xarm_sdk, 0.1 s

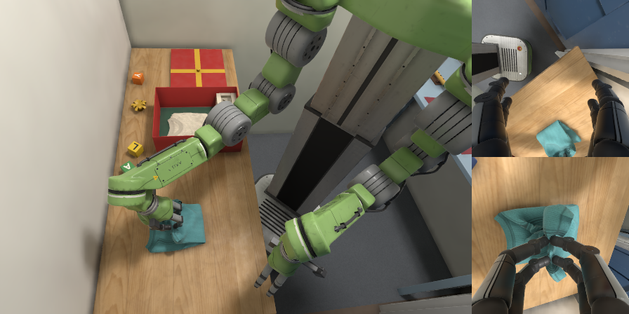R 531 -236 85, -22 20 -96, -71 64 29, 0, tips 18 -8 144, 18 7 143, -18 9 144, -18 -7 143. L 448 83 151, 0 0 -100, 100 8 0, 126, tips 18 74 147, 18 -74 147, -18 -74 146, -18 74 147. Base. Camera 673 25 894, -47 -26 -84, -61 79 10
right.set_servo_cartesian([530.6, -235.6, 85.5, 162.9, 0.1, -131.8])
right.set_gripper_position(0)
right.move_thumb(18.3, -8.4, 143.7)
right.move_index(18.4, 6.9, 143.2)
right.move_middle(-18.4, 9.3, 144.3)
right.move_ring(-18.4, -7.4, 143.5)
left.set_servo_cartesian([447.6, 82.7, 150.6, -179.9, 0.1, 94.7])
left.set_gripper_position(850)
left.move_thumb(18.4, 74.4, 146.8)
left.move_index(18.4, -74.4, 146.6)
left.move_middle(-18.4, -74.4, 146.4)
left.move_ring(-18.4, 74.3, 146.5)
base.move(0.0, 0.0, 0.0)

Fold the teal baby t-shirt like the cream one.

right.set_servo_cartesian([541.9, -246.0, 70.3, 162.3, 0.4, -131.8])
right.move_thumb(18.3, 18.1, 125.9)
right.move_index(18.4, -30.4, 115.1)
right.move_middle(-18.4, -31.0, 114.1)
right.move_ring(-18.4, 31.1, 114.7)
left.move_thumb(18.4, 74.3, 146.9)
left.move_index(18.4, -74.5, 146.7)
left.move_middle(-18.4, -74.3, 146.4)
left.move_ring(-18.4, 74.2, 146.6)
base.move(-0.3, 0.0, 0.0)
